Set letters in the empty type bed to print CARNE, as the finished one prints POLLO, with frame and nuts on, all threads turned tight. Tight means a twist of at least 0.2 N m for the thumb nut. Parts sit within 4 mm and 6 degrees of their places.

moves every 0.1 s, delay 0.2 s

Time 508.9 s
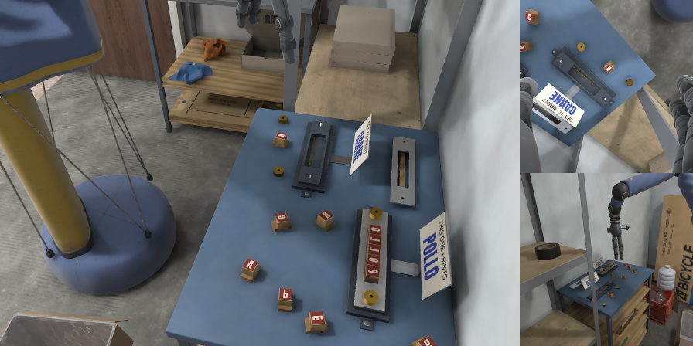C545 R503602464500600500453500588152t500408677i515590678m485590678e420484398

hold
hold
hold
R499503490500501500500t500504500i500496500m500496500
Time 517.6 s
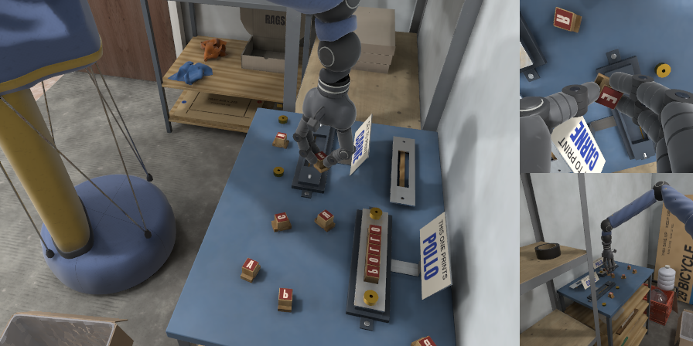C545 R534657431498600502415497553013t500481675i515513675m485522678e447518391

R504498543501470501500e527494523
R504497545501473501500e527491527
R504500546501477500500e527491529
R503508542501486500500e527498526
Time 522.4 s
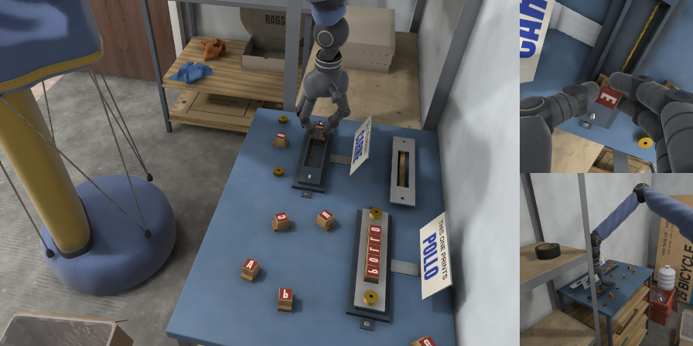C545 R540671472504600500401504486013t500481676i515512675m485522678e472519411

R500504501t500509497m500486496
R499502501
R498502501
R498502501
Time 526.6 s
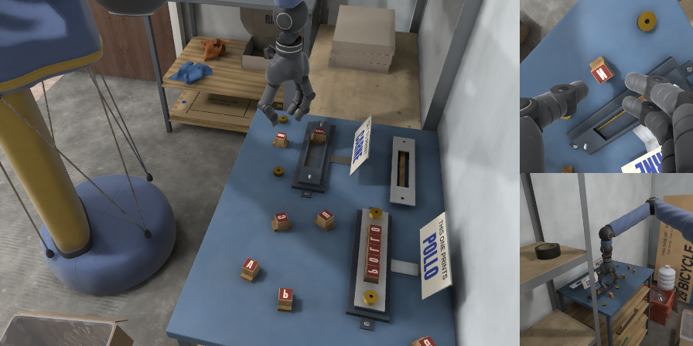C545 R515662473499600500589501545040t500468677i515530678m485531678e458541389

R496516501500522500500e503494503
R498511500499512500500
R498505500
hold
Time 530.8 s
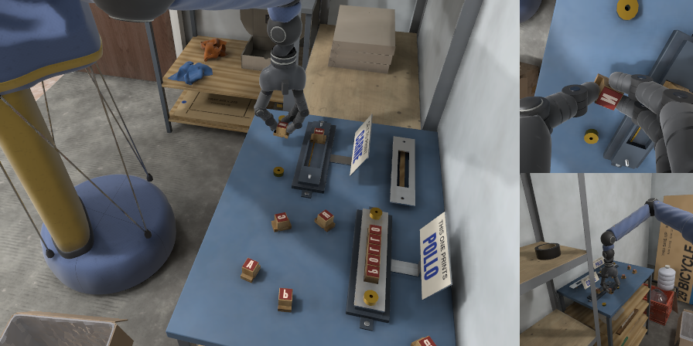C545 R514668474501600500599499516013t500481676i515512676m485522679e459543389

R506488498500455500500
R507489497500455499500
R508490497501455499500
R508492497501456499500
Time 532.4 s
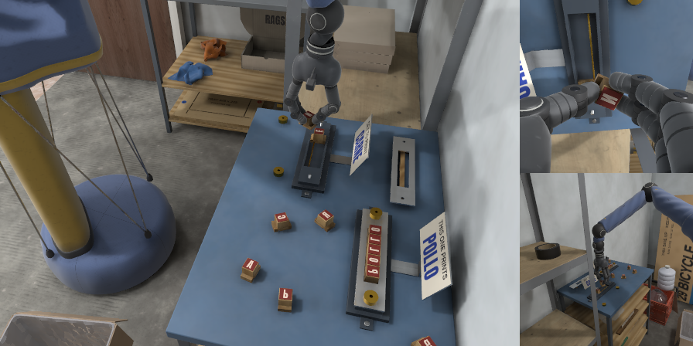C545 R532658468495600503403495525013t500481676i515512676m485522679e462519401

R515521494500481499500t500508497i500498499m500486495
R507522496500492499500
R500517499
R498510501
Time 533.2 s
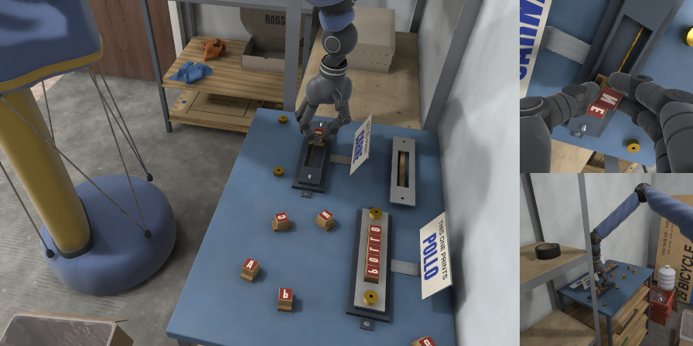C545 R538670465494600501401495484013t500481676i515512675m485522679e472519410

hold
R500500502
R500502504501499500500
R499502503
R499502501
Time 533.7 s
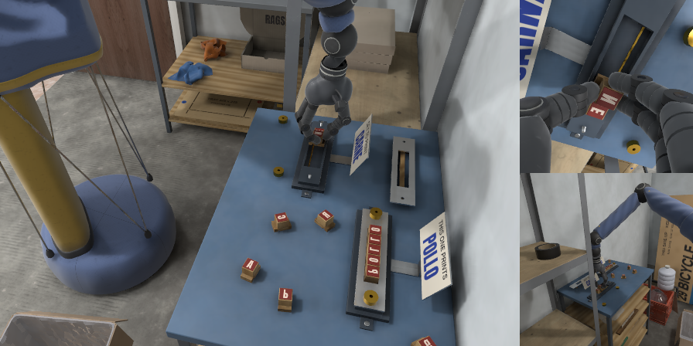C545 R538671465494600501401495484013t500481676i515512675m485522679e472519410

R499502500
R499503500
R499503501
R499503501
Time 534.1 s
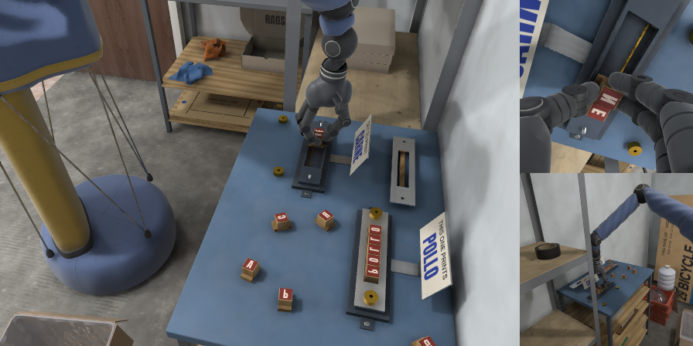C545 R539673466494600502402495483013t500481676i515512675m485522679e473520411

R499502501
R498501501
hold
hold
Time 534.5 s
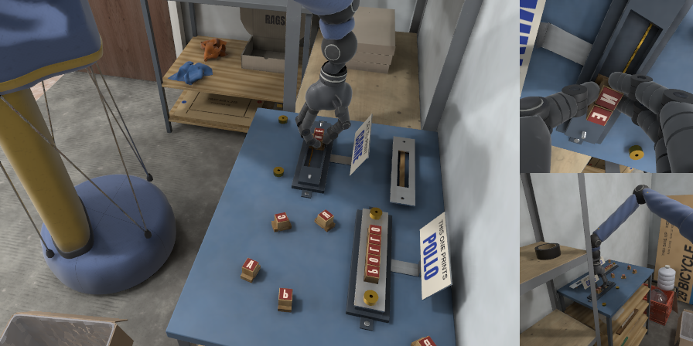C545 R539675466494600502402495483013t500481676i515512675m485522679e474521411

hold
Rt500504499m500493498
Rt500499500i500499500m500499500
Rt500498500i500502500m500501500
Rt500497500i500503500m500503500
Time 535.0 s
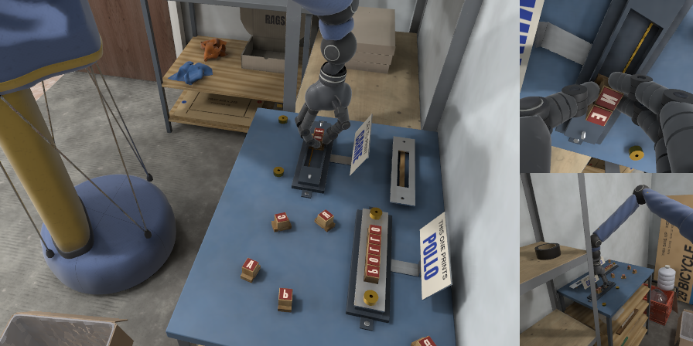C545 R539675466494600502402495483013t500481676i515511675m485522679e474521411

Rt500497500i500505500m500504500
Rt500497500
Rm500501500
hold
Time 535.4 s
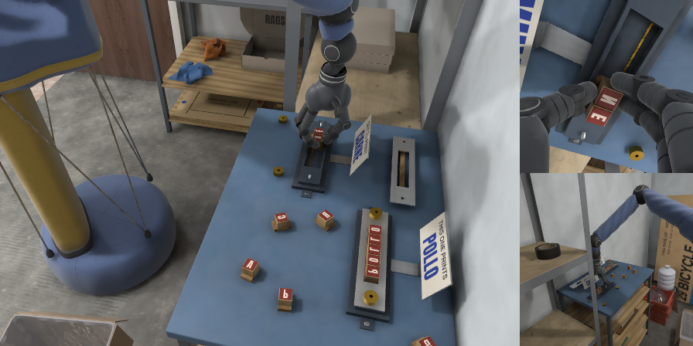C545 R539675466494600502402495483020t500478676i515515675m485525679e474521411

Rt500499500i500505501
Ri500506502m500499499
Rt500499500i500507502
Rt500499501
Ri500503501
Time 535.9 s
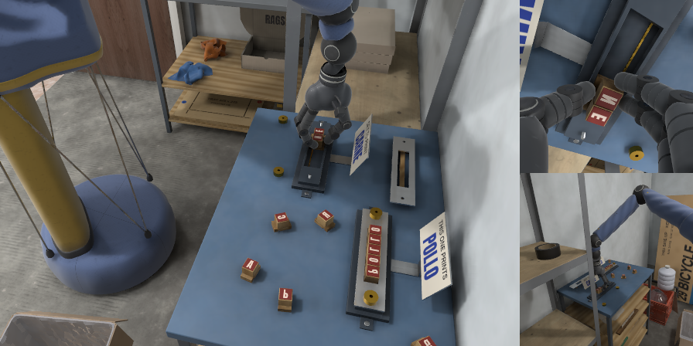C545 R539675466494600502402495483024t500476676i515519676m485526679e474521411

R499492500t500493501i500508501m500506500
R499480500
R498471496499508500500m500505500
R498468487499521500500
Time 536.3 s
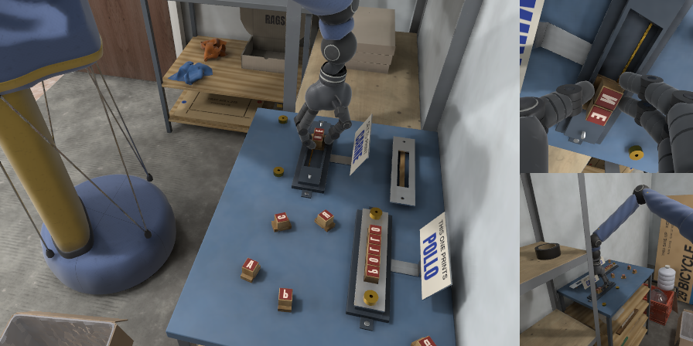C545 R539674466494600502402495483029t500474677i515525678m485526678e473521411

R498473479500532500500
R497485476500540500500e478516472
R497494475499545500500
R498498476498546500500
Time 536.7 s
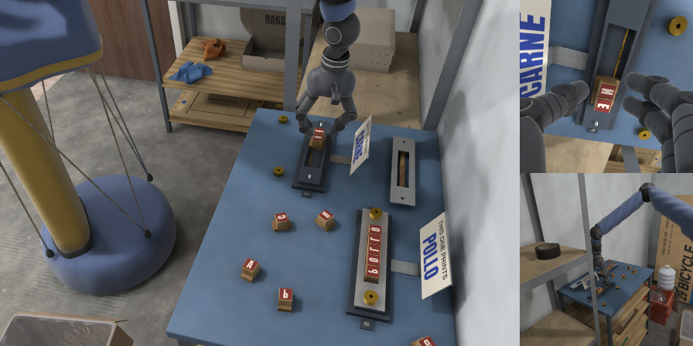C545 R539662461496600504401495512039t500468677i515530678m485530678e464520402

R497499477498546500500
R497499477498546500500
R497498476498546501500
R497498475499546501500
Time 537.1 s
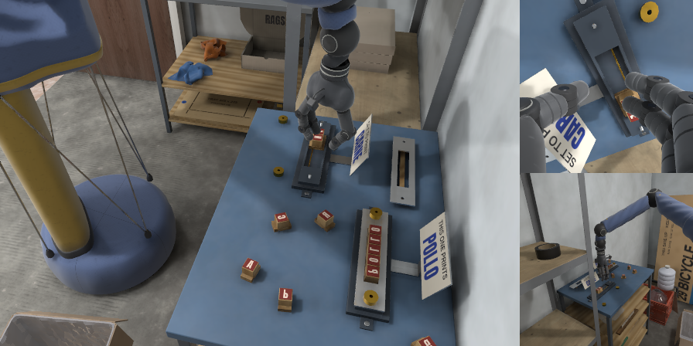C545 R538661449499600505432496574040t500468677i515530678m485531678e455529391

R497498476499546501500e489509490
R497499477498546501500
R497499477498546501500
R497499476499546500500
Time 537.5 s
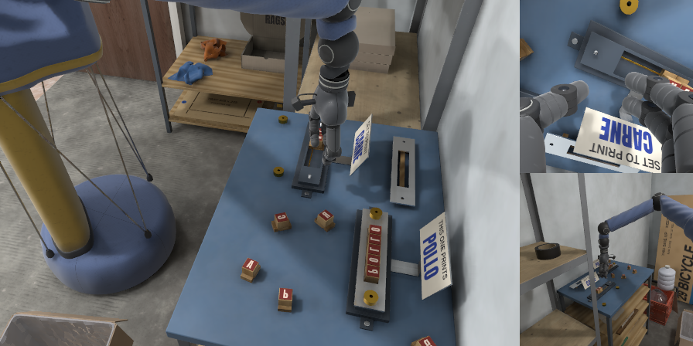C545 R537661438501600504497496600040t500468677i515530678m485531678e448535384

R498498476499546500500
R498498476499546501500
R497498476499545501500
R497498475499546501500
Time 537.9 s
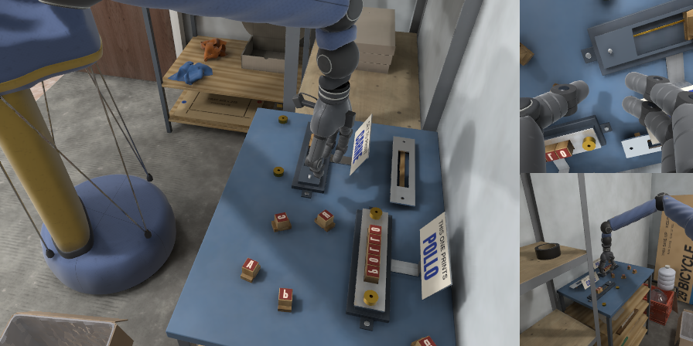C545 R537661427503600502563497577040t500468677i515530678m485531678e443535381

R497499476499546501500
R498500476499546501500
R498503476500546501500
R498509476500545500500
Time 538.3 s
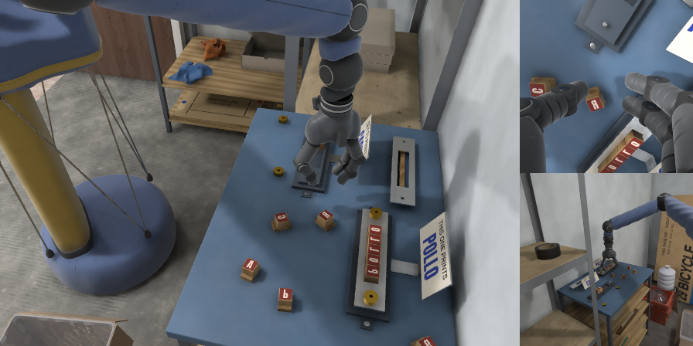C545 R536661416501600500598499518040t500468677i515530678m485531678e440536379

R498514482499536500500
R498518491499520500500
R498516498500508500500
R499508500
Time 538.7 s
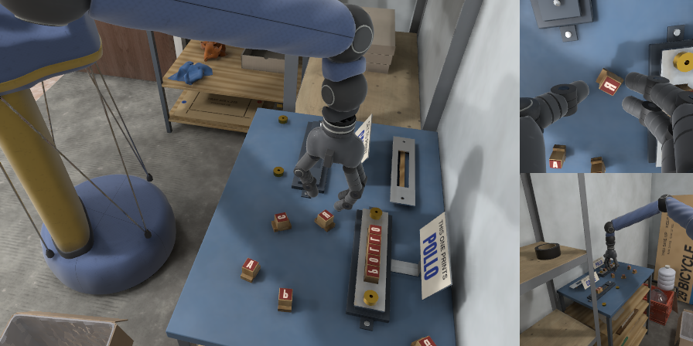C545 R536665406500600500589500455040t500468677i515530678m485531678e438539378

hold
hold
hold
hold
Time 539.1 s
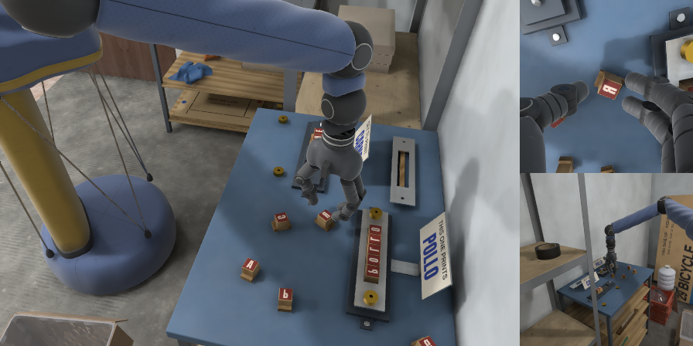C545 R536670405500600500586500448040t500468677i515530678m485531678e439541378

R500504499t500504500i500496500m500496500
R500509498t500504499i500498500m500498500
R500511499t500507498i500495499m500495499
R499510500500499500500t500502500i500499500m500499500
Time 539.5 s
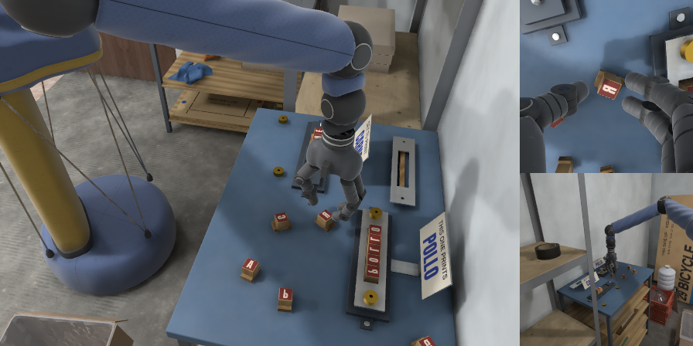C545 R536671404500600500586500448039t500469677i515530678m485530678e439542378

R498508501t500505499i500496499m500496499
R498505501t500499501i500499501m500499501
Ri500499500
R499499500
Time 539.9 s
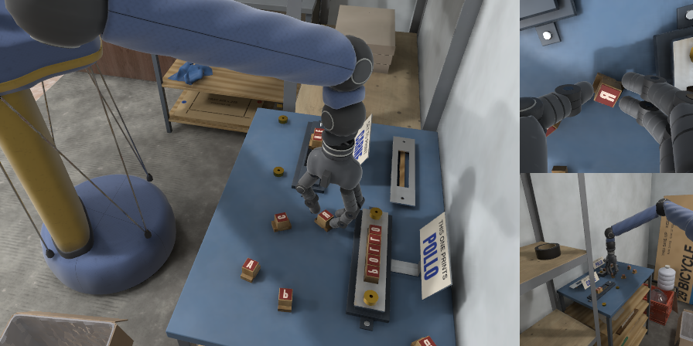C545 R536676404500600500586501449030t500474676i515527678m485527678e441545378

Rt500504500i500496500m500496500
Rt500511500i500489500m500488500
Rt500503499i500498499m500497499
Rt500502500i500498500m500497500
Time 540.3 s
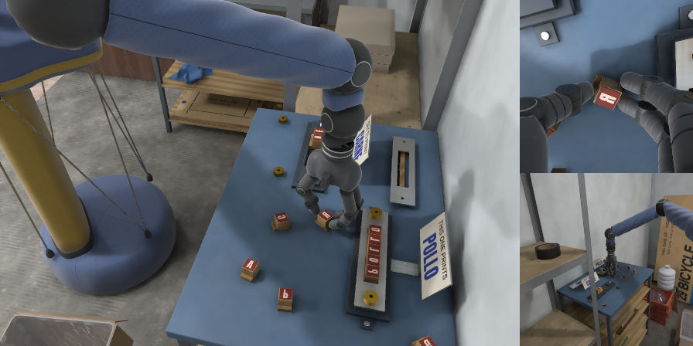C545 R536677404500600500586500449027t500475677i515524678m485524678e441545378

Rt500502499i500499500m500497499
Rt500508498i500495499m500493498
Rt500512497i500491498m500490497
Rt500513495i500491497m500488496
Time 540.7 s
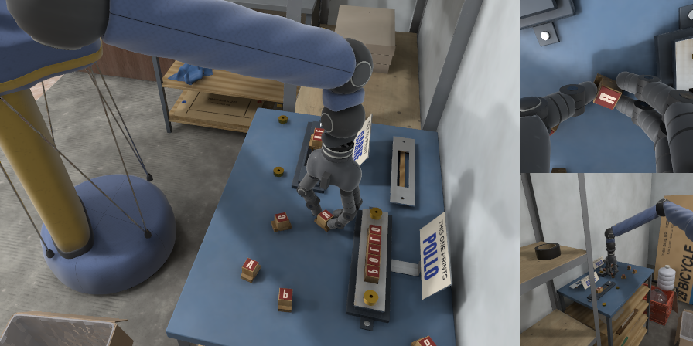C545 R536677404500600500586500449020t500478677i515520678m485521679e441545378

Rt500511496m500487496
hold
Rt500510496m500486495
hold
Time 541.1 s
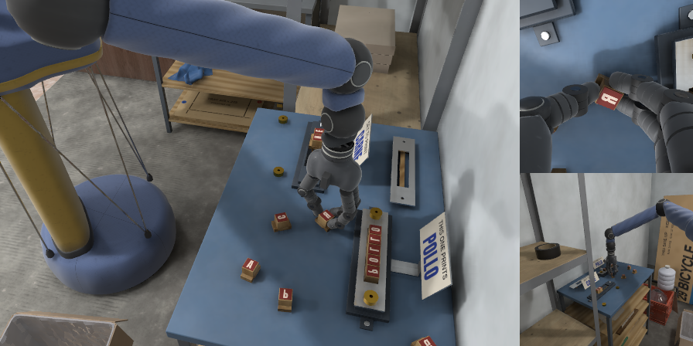C545 R536677404500600500586500449013t500481676i515512676m485522679e441545378

hold
R499486501
R499472501500498500500
R498462504500486500500
R499461508500471500500
R499470512500460500500e502485505
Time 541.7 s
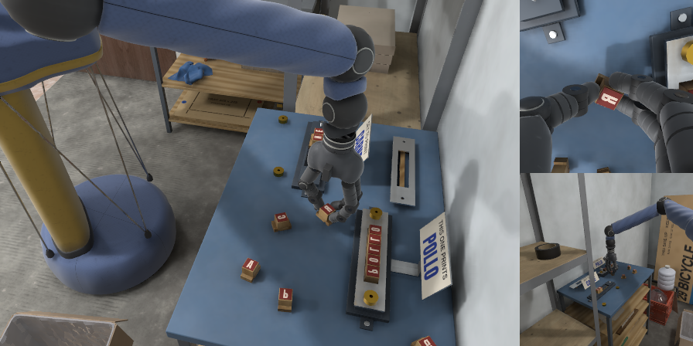C545 R536670404500600500588500453013t500481676i515512676m485522679e440542378

R499481516500455500500
R499489520501452500500
R499493522501451500500
R499496522500451500500
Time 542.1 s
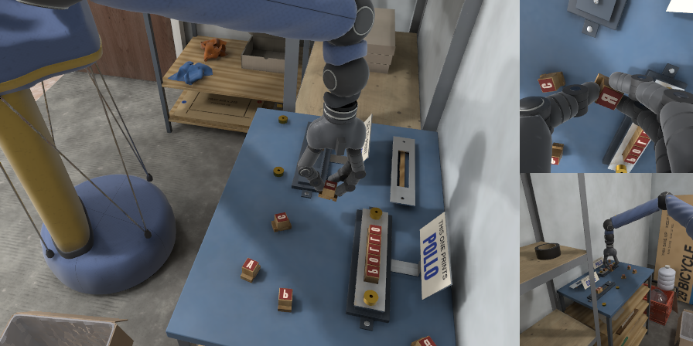C545 R536659410500600499599500514013t500481676i515512676m485522679e439534379

R499497523500451500500e512497508
R499498524501451500500e511495508
R498498524501451500500
R498498523500451500500
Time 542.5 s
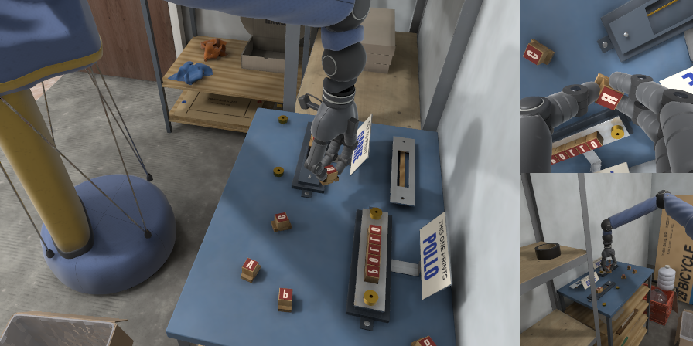C545 R537658421500600499563501578013t500481676i515512676m485522679e442531382

R499498523500451499500
R499498523501451499500e511489511
R498498523501451500500e512488512
R499497523501452500500e512490512
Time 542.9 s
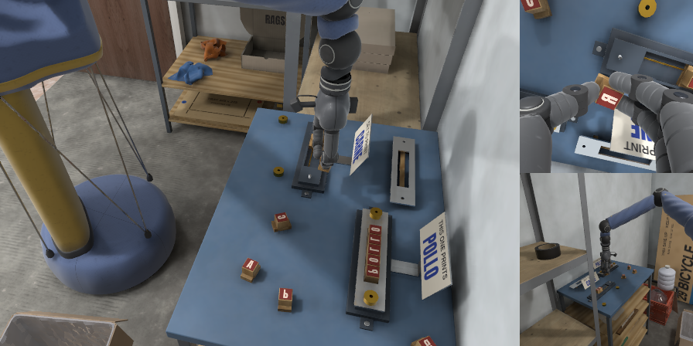C545 R537658431501600499492501600013t500481676i515512676m485522679e447528386

R499498523501452499500e512489513
R499498523501451499500
R499497523501451499500
R498498523501451500500
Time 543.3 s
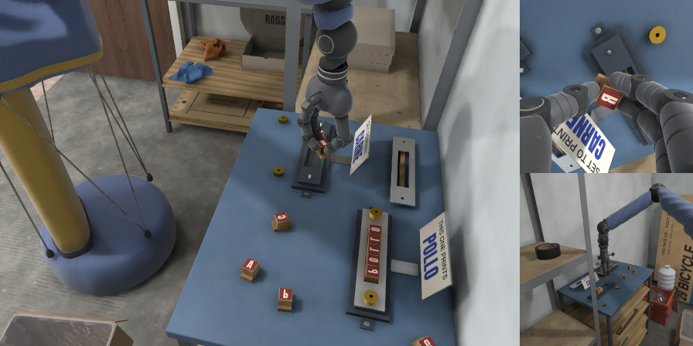C545 R537658441501600500426501567013t500481676i515512676m485522679e452520392

R499499524501453499500
R499509527501464499500
R499519527501476499500
R499523517500488500500
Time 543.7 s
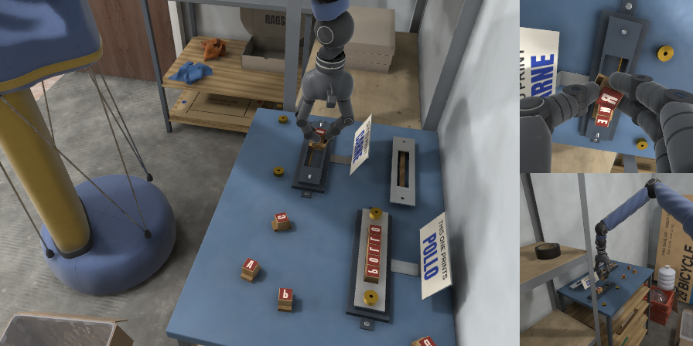C545 R537658452501600501400501501013t500481676i515512676m485522679e457513400

R499522506500496500500i500499500m500485495
R499514501
R497506499
R497501500
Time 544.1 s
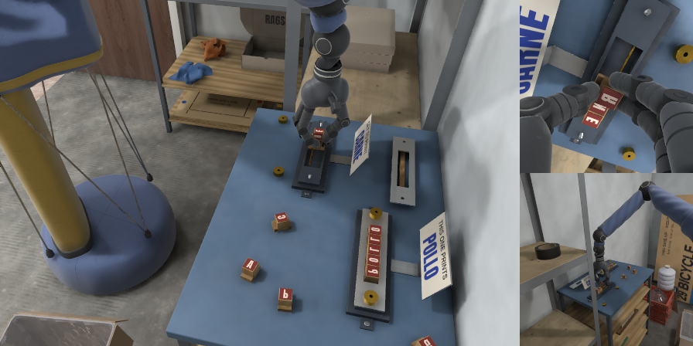C545 R537669459500600500401500484013t500481676i515512676m485522679e465516405

R498500501
hold
hold
hold
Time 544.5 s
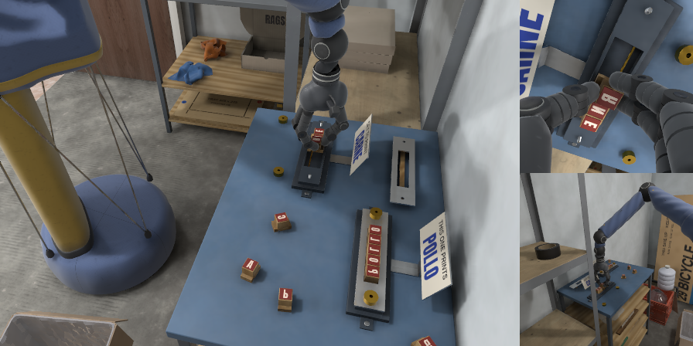C545 R537670459501600501401501485013t500481676i515512676m485522679e466518405

R499498500
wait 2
R500500502501500502500
R500502503502499504500
R500502503501499504500
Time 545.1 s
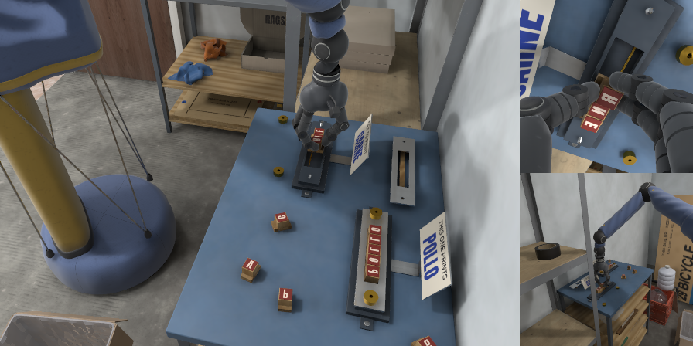C545 R537670459501600501401501485013t500481676i515512676m485522679e466518405

R499502501
R498502500
R498503500
R499503501
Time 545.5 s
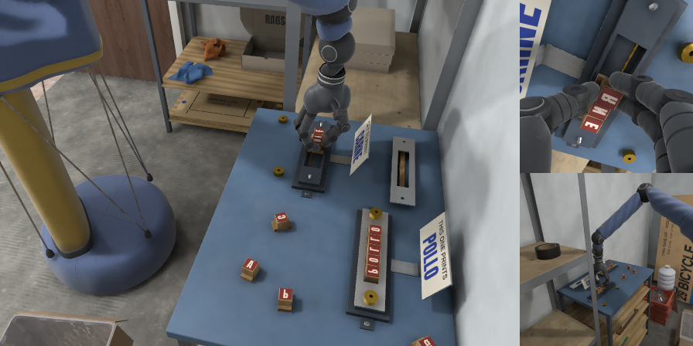C545 R537672459496600502401496484013t500481676i515512676m485522679e468519407

R499503502
R499502502
R499501501
hold
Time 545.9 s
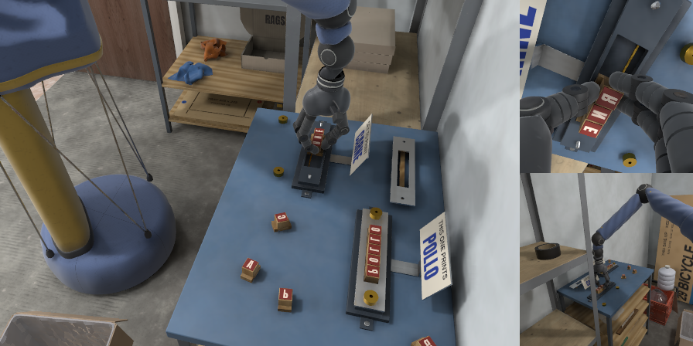C545 R537674460496600502401496484013t500481676i515512676m485522679e469520407

hold
hold
hold
Rt500505499m500492498
Rt500499500i500499500m500499500
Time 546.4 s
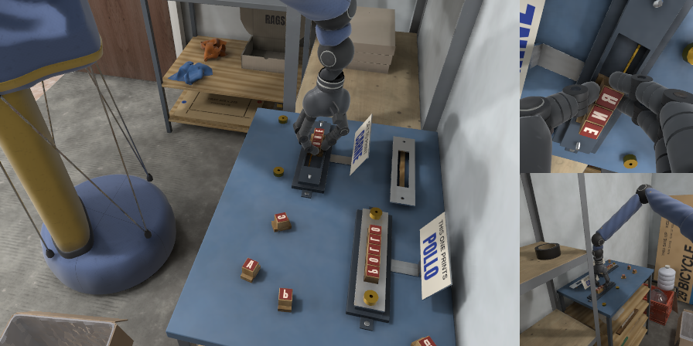C545 R537675460496600502401496484013t500482676i515512676m485522679e470521407

Rt500498500i500502500m500501500
Rt500497500i500503500m500503500
Rt500497499i500505500m500504499
Rt500495500i500509501m500504499
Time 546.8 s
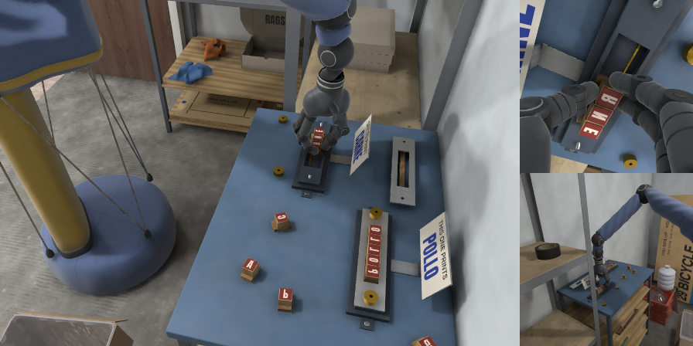C545 R537675460496600502401496484016t500480676i515513676m485523679e470521407

Ri500508501m500501499
Ri500507502m500499500
Ri500504501m500498500
hold
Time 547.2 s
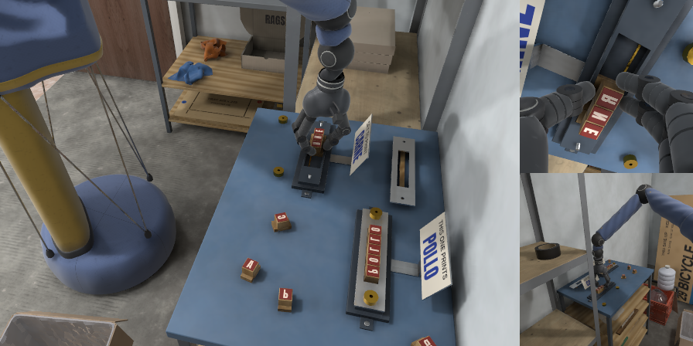C545 R537675460496600502401496484026t500475676i515521677m485527678e470521407

hold
R499486500t500493500i500507500m500505499
R498473498e492484501
R492467489500497499500m500505500e486467507
R486468478500493500500e480464504
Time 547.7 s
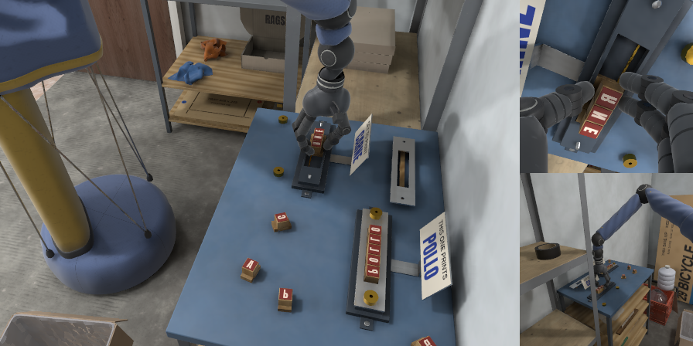C545 R537673460496600502401496484029t500473676i515525678m485525678e469520407

R483477468500488500500
R481490462500484500500
R481498460500483500500
R481499460499482500500
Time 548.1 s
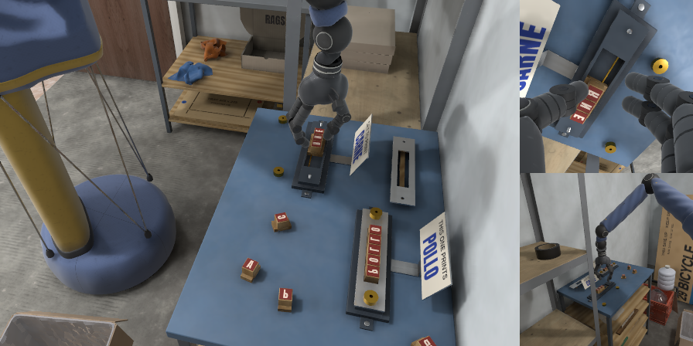C545 R533661450497600502404497473040t500468676i515530678m485530678e459506407

R479499461499482499500
R479498462499482499500
R479498462500482499500
R480498461500482500500
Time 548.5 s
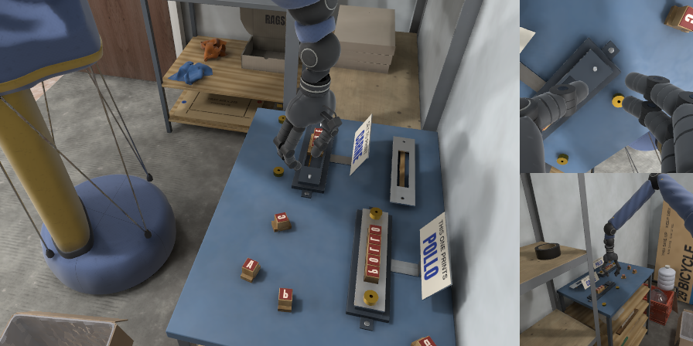C545 R524661432497600501414498448040t500468676i515530678m485530678e449500403

R480499460499482500500e491489502
R480498461499483499500e491489502
R479498462500483499500e491492500
R479498461500482499500
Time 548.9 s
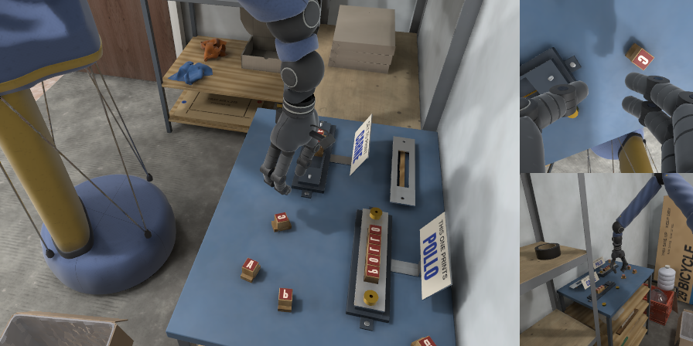C545 R516661414498600500432498427040t500468676i515530678m485530678e442493403

R480499460500482499500
R480499460500482500500
R480498461500482500500
R480499461500482499500
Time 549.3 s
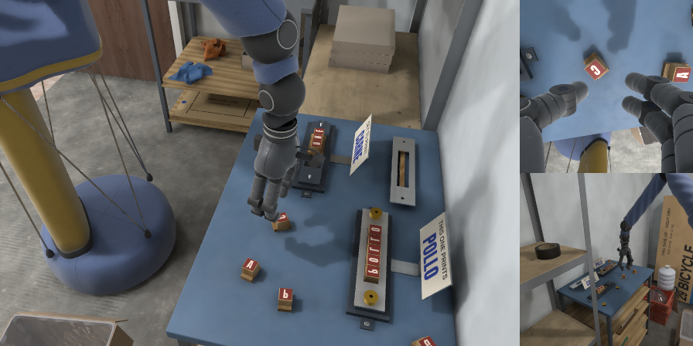C545 R507661396499600500455499411040t500468676i515530678m485530678e436488403

R480505462500484499500
R481511464500486499500
R487517476500491500500
R494520491
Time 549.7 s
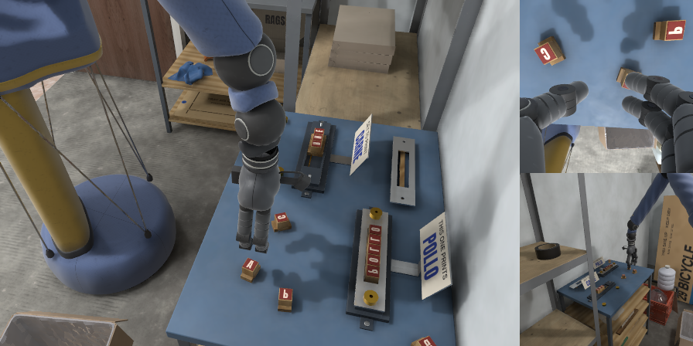C545 R499662379500600500480500402040t500468676i515530678m485530678e434486403

R498514500
R499505502
hold
R498499501
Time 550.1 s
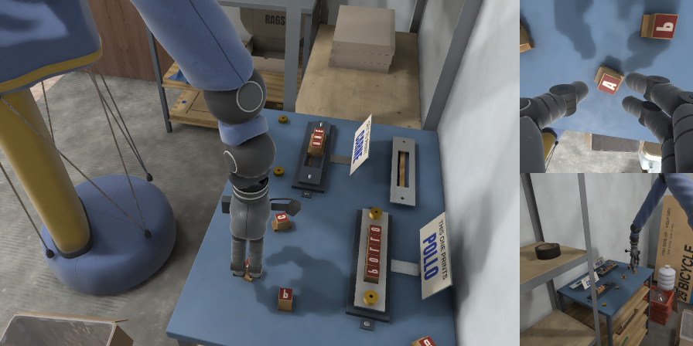C545 R496670372499600501488500401040t500468676i515530678m485530678e436491400

R499499500
hold
hold
hold
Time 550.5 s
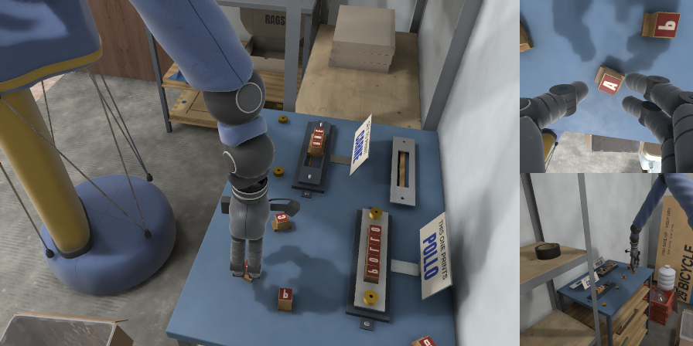C545 R496670372499600500488500401040t500468676i515530678m485530678e436492400

R499503500t500504500i500496500m500496500
R500508499
R501511499i500496500
R500511499i500499500
